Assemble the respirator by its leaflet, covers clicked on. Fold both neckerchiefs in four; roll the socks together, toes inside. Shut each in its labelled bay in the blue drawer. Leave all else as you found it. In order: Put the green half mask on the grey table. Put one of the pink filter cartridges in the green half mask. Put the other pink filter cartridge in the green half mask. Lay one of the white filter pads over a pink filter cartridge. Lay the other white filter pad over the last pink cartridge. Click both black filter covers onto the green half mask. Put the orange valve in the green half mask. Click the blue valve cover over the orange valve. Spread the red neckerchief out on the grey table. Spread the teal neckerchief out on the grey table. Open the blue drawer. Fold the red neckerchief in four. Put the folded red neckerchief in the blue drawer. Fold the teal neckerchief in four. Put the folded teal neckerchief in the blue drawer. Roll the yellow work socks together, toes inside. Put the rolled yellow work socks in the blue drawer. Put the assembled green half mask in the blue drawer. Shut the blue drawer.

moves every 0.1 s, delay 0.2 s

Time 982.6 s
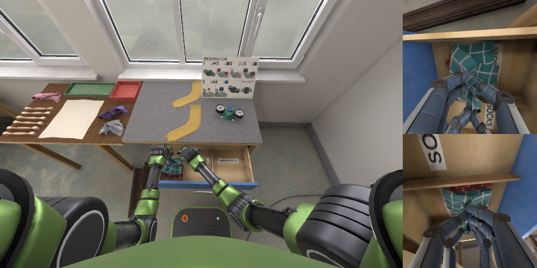C557 R466728339461592492501491400000t500492644i512503646m488503647e542658261 L448731340499599485515515598000t500509646i512497646m488497647e445660246 E500557

R502508507 L502509507
R502508507 L502509506
R503507506 L502509506499500501500
R503506505 L502508506
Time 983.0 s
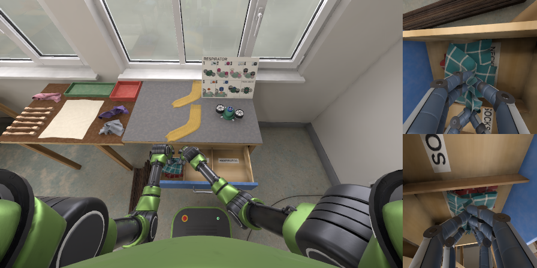C557 R466731342460591492501492400000t500492644i512503646m488503647e541657262 L449735342498599484515517597000t500509646i512497646m488497647e445660249 E500557

R502504504 L502506505
R501503503501501500500 L502505503
R501502502
hold
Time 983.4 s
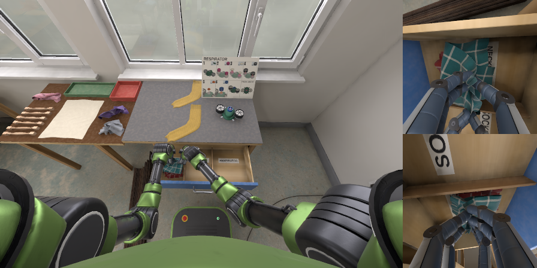C557 R467733343460591493500492400000t500492644i512503646m488503647e540657264 L449737344497598482515518597000t500509646i512497646m488497647e446660252 E500557

hold
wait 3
L500501500
R501501500 L500502500
R501502500 L500502500
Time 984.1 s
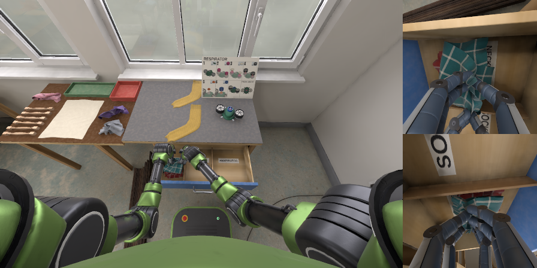C557 R467733344460591493500493400000t500492644i512503646m488503647e540657264 L450738344497598483515517597000t500509646i512497646m488497647e446660253 E500557

R501502501 L501503500
R501502501500499501500 L501503501
R501502501 L501504501
R501503500 L500504501
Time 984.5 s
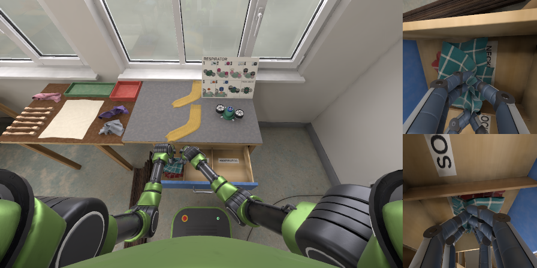C557 R467734344460591493500493400000t500492644i512503646m488503647e540657264 L450739345497598483515518597000t500509646i512497646m488497647e446660253 E500557

R500503500 L500504501
R500503500 L500504501
R500502501 L501503501
R501502501 L501504500
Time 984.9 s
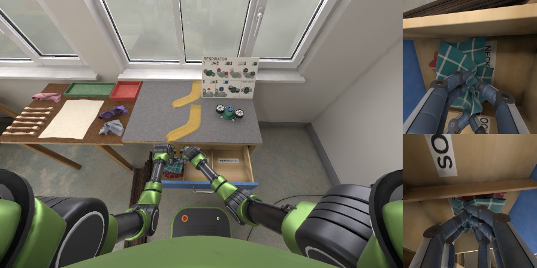C557 R467736345459591493501493400000t500492644i512503646m488503647e539656265 L450741346497598483515518597000t500509646i512497646m488497647e446660254 E500557

R501502500 L501504500
R500502500 L500505500
R500502500 L500504500
R500502500 L500504500
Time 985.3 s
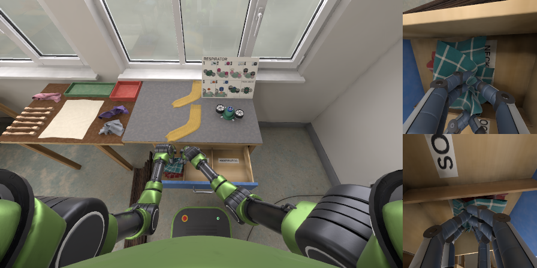C557 R467737345459591493501493400000t500492644i512503646m488503647e539656266 L450742346497598483515518597000t500509646i512497646m488497647e446660255 E500557

R500502499 L500505499
R500502499 L500505499
R500502499 L500505499
R500502500t500514493i500490495m500489494 L500505500
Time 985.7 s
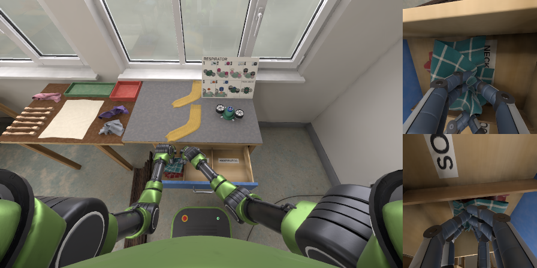C557 R467738345459591493501493400000t500492644i512503646m488503647e538656266 L450744346497598483515518597000t500509646i512497646m488497647e446660256 E500557

R500502500t500516492i500488494m500487493 L500505500
R500502500t500519490i500486493m500485492 L500504500
Rt500521489i500485492m500483491 L500504499
R501501499t500523487i500483491m500481490
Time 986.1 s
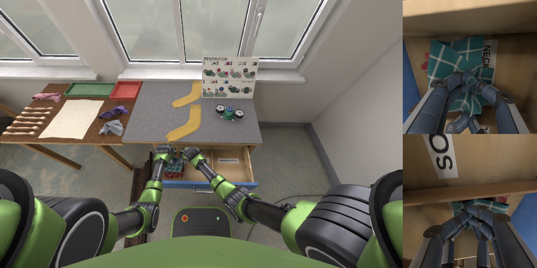C557 R466739345459591493501493400000t500492644i512503646m488503646e538656267 L450745346497598483515518597000t500509646i512497646m488497647e446660257 E500557

Rt500524486i500482490m500480489 L500502499
R501500499
hold
L500499499
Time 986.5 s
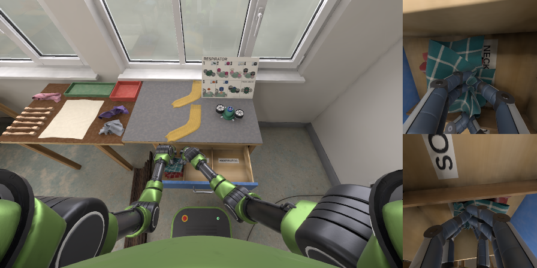C557 R466739345459591493501493400000t500492644i512503646m488503646e538656267 L450746346498598483515517597000t500509646i512497646m488497647e446660257 E500557

hold
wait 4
R499499499 L499500498
R498499499 L498500498
R497499499 L496500498
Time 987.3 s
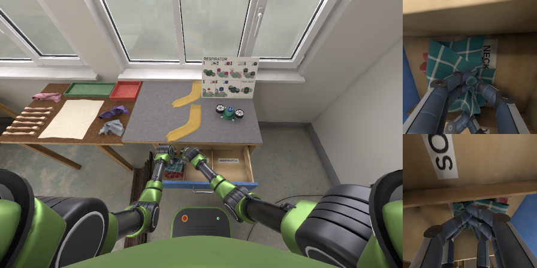C557 R466739345459591493501493400000t500492644i512503646m488503646e538656267 L450746346497598483515517597000t500509646i512497646m488497647e446660257 E500557

R496499498 L496500498
R496499498 L495500498
R495499498 L495500498
R495499499t500521488i500484491m500482490 L494500498
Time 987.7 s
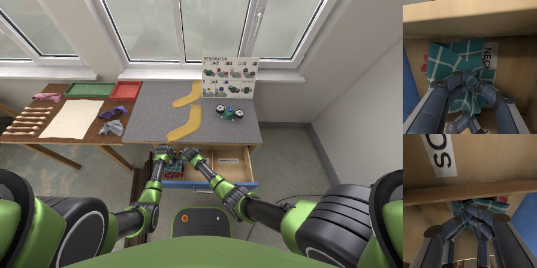C557 R465740345459591493501493400000t500492644i512503646m488503646e537655267 L449746346497598483515517597000t500509646i512497646m488497647e446660256 E500557

R495499499t500518490i500487493m500485492 L494500498
R496499499500501500500t500520489i500485492m500483491 L495500498
R496499498t500523487i500483491m500481490 L495500498
R497499498t500524486i500482490m500481489
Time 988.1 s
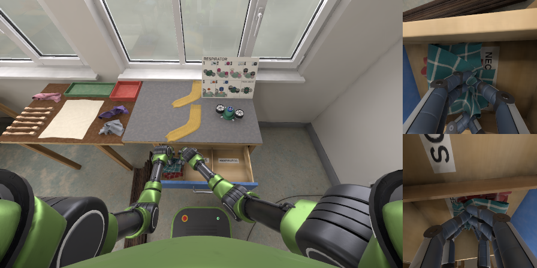C557 R463740345459591493501493400000t500492644i512503646m488503646e536655268 L446746345498598483515517597000t500509646i512497646m488497647e445660256 E500557

R498499498 L497500499
R499499499
hold
hold
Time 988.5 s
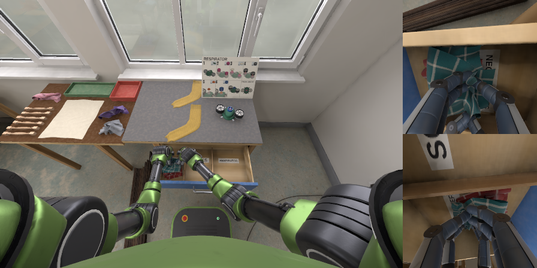C557 R462740344459591493500493400000t500492644i512503646m488503646e535655268 L445746345498598483515517597000t500509646i512497646m488497647e445660256 E500557

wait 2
R502499500 L501499499
R503499500 L502500500
R505499500501500500500 L504500500
R506499500t500519490i500486493m500485492 L505500501
R507498501m500484492 L506499501
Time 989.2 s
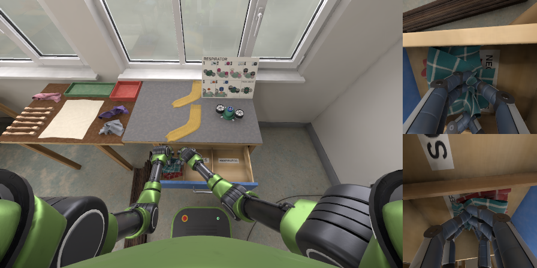C557 R462740344459591493500493400000t500492644i512503646m488503646e536655268 L446746345497598483515517597000t500509646i512497646m488497647e445660256 E500557

R507498501t500521488i500484491m500482490 L507499501
R507498501t500524486i500482490m500481489 L507500501
R507499501 L507500501
R507499501t500521488i500484491m500482490 L506500500
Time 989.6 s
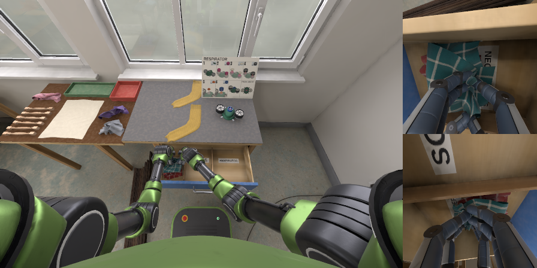C557 R465740345459591494500493400000t500492644i512503646m488503646e537655267 L448746346497598483515518597000t500509646i512497646m488497647e445660256 E500557

R506498501t500522487i500483491 L505500500
R505498500t500524486i500482490m500481489 L504500500
R504499500 L503500500
hold
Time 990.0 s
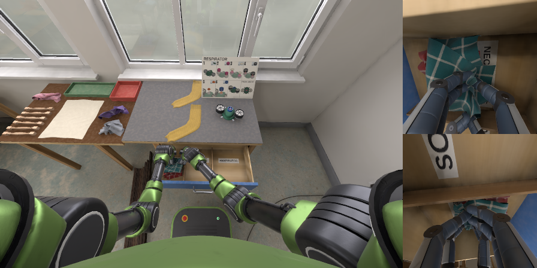C557 R466739345459591494500493400000t500492644i512503646m488503646e538656267 L450746346497598483515517597000t500509646i512497646m488497647e446660257 E500557

L501500499
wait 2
R501498499 L501498499500500501500
R502498499500499501500 L501497499
R501498499 L500497499
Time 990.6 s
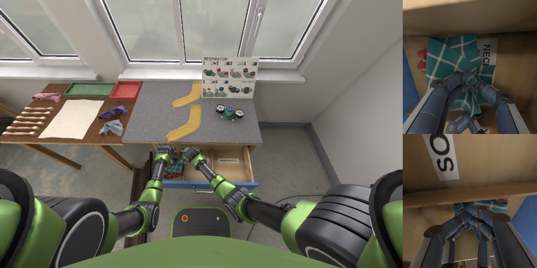C557 R467739345459591494500493400000t500492644i512503646m488503646e538656267 L450746346497598483515518597000t500509646i512497646m488497647e446660257 E500557

R500498499 L499498499501500500500
R498498498500500500500t500519490i500486493m500485492 L497498499
R496498498t500513494i500491496m500489495 L496499499
R496499498t500511496i500492497m500491496 L495499499
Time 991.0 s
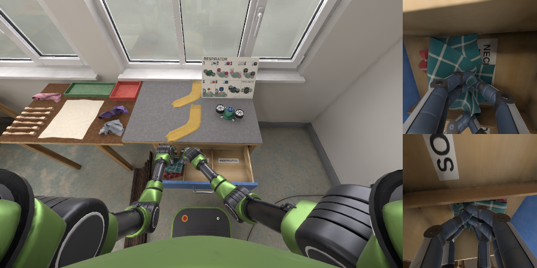C557 R467739345459591493501493400000t500492644i512503646m488503646e538656267 L450745346497599483515517597000t500509646i512497646m488497647e446660256 E500557

R496499498 L495500498
R496499498t500511495 L496500498
R496499498 L496500498
R496499499 L496499499
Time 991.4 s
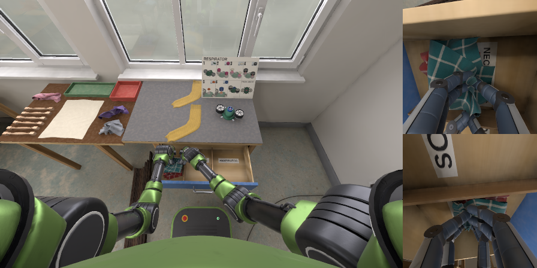C557 R465739345459591493501493400000t500492645i512504646m488504647e537656267 L448745346497599483515517597000t500509646i512497646m488497647e446660256 E500557

R497499499 L496499499
R497499499 L497499499
L498500499
hold
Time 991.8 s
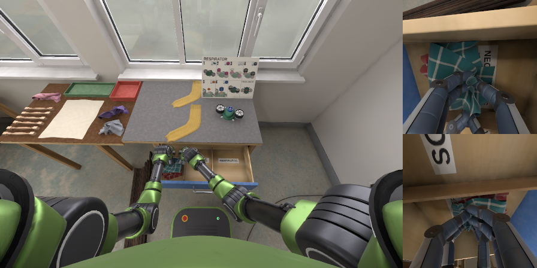C557 R464739345459591493501493400000t500492645i512504646m488504647e537655267 L447745346497599484515517597000t500509646i512497646m488497647e445660255 E500557

hold
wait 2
R501494498 L500494498
R501490497500499500500 L500488496501500500500
R501484495 L500482494
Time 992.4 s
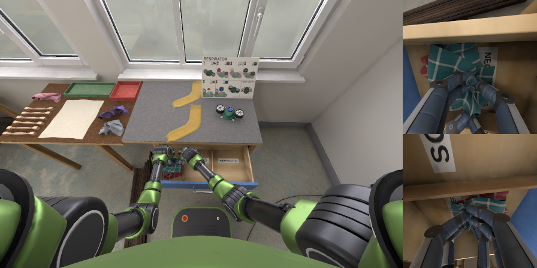C557 R463739345459591493501493400000t500492645i512504646m488504647e537655267 L447745346497599484515517597000t500509646i512497646m488497647e445660255 E500557

R502481494 L500478493502500500500
R502478492500499499500 L500475492502500499500
R501477492 L500473492503500499500
R500476491500498499500 L500473491503500499500
